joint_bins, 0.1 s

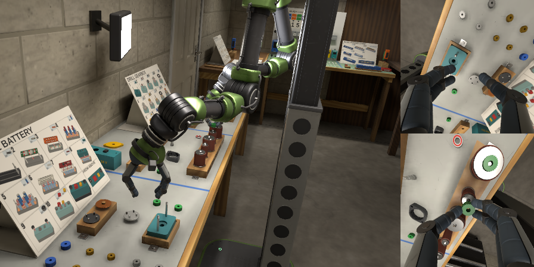R joints -49 -36 123 -14 -49 -158, 243 -65 128, 0 0 -100, -84 -54 0, 15, tips 0 -16 145, 12 16 146, -12 15 146. L joints 70 2 98 28 -72 133, 280 621 152, 0 0 -100, 91 42 0, 43, tips 0 30 145, 12 -29 146, -12 -29 147. Torso joints 836. Base. Camera -21 1394 648, 20 -91 -36, -97 -24 8

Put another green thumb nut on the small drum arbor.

128 128 128 128 128 128 0 128 128 128 128 128 128 128 128 128 128 128 128 128 128 128 86 128 128 128 128 128 128 128 128 128 128 128 128 128
